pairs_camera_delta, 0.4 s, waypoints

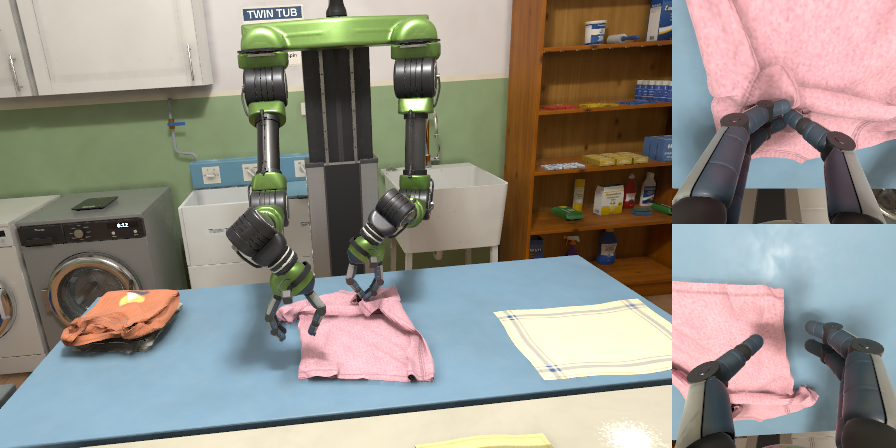R -82 223 1007, 6 95 31, -100 7 -3, 45, tips 0 -32 145, 12 31 146, -12 30 147. L 76 177 1224, 1 95 30, -100 4 -8, 0, tips 0 8 145, 12 -2 145, -12 -3 147. Base. Camera 1458, -6 -95 -31

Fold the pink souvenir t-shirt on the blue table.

R: position x=+18 y=+15 z=-18 rotation rx=-0.2 ry=-1.8 rz=-0.6 grip=-1 thumb thumb_x=+0 thumb_y=+0 thumb_z=+0 index index_x=+0 index_y=+0 index_z=+0 middle middle_x=+0 middle_y=+0 middle_z=+0 | L: position x=-12 y=+21 z=+5 rotation rx=-0.2 ry=-0.8 rz=+2.5 grip=+1 thumb thumb_x=+0 thumb_y=-25 thumb_z=-15 index index_x=+0 index_y=+17 index_z=-10 middle middle_x=+0 middle_y=+21 middle_z=-11 | base forward=+0 left=+0 turn_left=+0.0
